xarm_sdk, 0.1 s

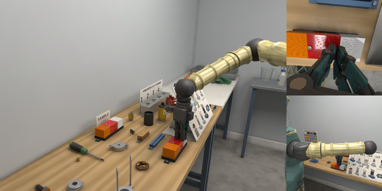R 573 -285 935, 0 0 -100, -20 -98 0, 8. Camera 284 647 1435, 45 -84 -31, -88 -48 3
arm.set_servo_cartesian([572.9, -284.6, 935.3, 179.9, 0.0, -11.4])
arm.set_gripper_position(60)

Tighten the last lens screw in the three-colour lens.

arm.set_servo_cartesian([576.6, -278.4, 933.0, 179.9, 0.1, -36.9])
arm.set_gripper_position(52)
